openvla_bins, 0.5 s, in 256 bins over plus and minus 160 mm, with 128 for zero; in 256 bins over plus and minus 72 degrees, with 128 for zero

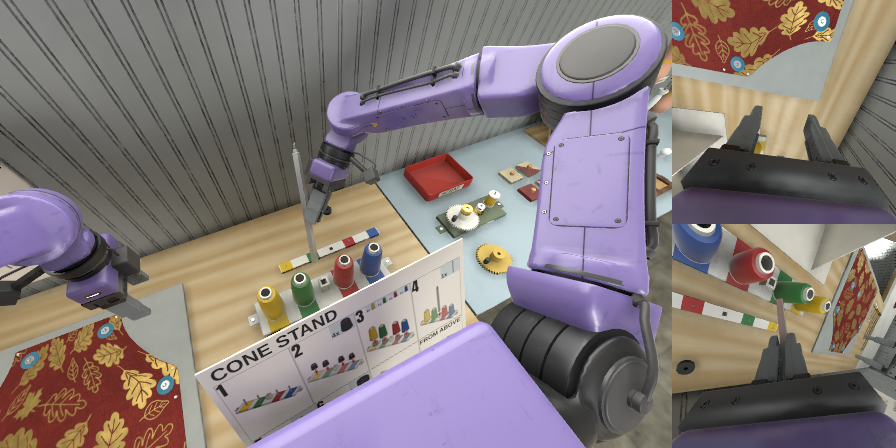R -48 -18 590, -36 86 36, -36 23 -90, 11. L -349 125 483, 0 59 81, -42 -73 54, 59. Base. Head -25 54. Camera 635, 0 -59 -81

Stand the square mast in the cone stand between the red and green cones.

130 132 116 139 100 107 1 128 128 128 128 128 128 161 128 128 128 128 128
